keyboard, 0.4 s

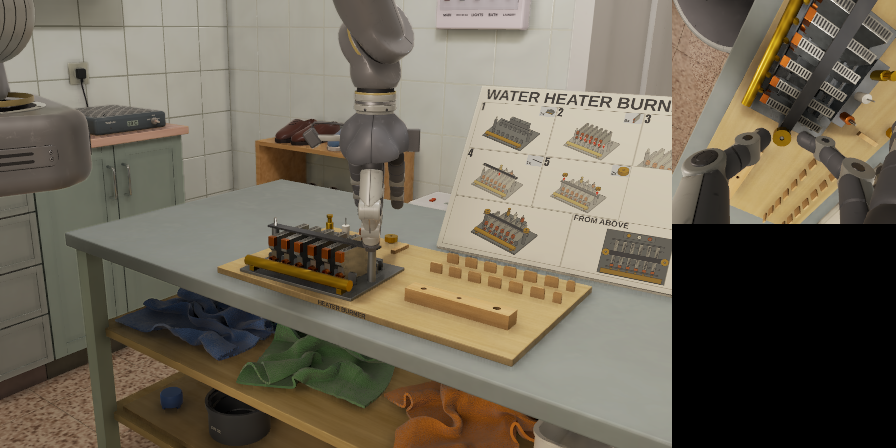R 57 292 955, 0 100 0, 13 0 99, 32, tips 0 -29 176, 30 125 157, 0 26 178, -30 125 157. Base. Camera 389, 0 28 96, 100 -1 0

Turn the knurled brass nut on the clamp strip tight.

> q43 x10 thumb 0 5 0 middle 0 -6 0
